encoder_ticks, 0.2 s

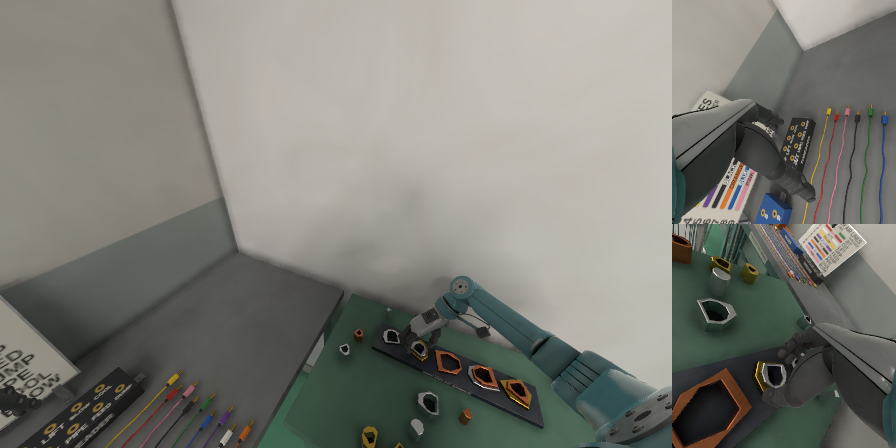R joints 8 48 -6 71 87 -77 -90, 364 -428 44, -1 1 -100, 32 95 0, 53, tips 15 13 124, 24 81 125, 7 81 125. L joints 110 82 -122 129 51 -55 61, 409 341 257, 0 0 -100, -100 0 0, 96, tips 15 12 123, 21 -106 124, 4 -106 125. Torso joints 467. Base. Head -25 30. Camera 108 -38 689, 79 -37 -50, -42 -91 0
2145,2593,1982,2855,3040,1170,1029,53,15,13,124,24,81,125,7,81,125,3305,2984,660,3520,2625,1418,2737,96,15,12,123,21,-106,124,4,-106,125,467,0,0,2048,1765,2389

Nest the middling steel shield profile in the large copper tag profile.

2128,2611,1990,2899,3051,1152,1038,63,15,8,124,24,85,125,7,86,125,3305,2984,660,3520,2625,1418,2737,96,15,12,123,21,-106,124,4,-106,125,467,0,0,2048,1766,2390
